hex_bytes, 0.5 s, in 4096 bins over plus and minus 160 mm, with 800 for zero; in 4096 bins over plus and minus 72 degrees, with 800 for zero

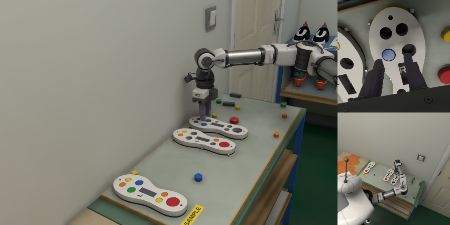R 111 548 1077, 1 100 0, 55 0 83, 32. Base. Camera 623, -2 44 90, 100 5 0

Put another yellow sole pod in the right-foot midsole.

6E1D247B8802804866AED800800800
